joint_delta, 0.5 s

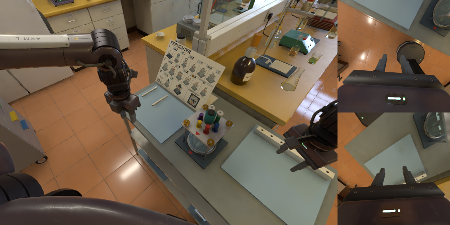R joints 126 57 -133 116 -71 12 20, 427 -283 270, 0 0 -100, 83 56 0, 50. L joints 120 59 -124 115 -76 10 -48, 430 278 272, 0 0 -100, -19 -98 0, 37. Torso joints 825. Base. Camera 129 22 751, 60 19 -78, 29 -96 0

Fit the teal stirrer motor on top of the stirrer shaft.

done
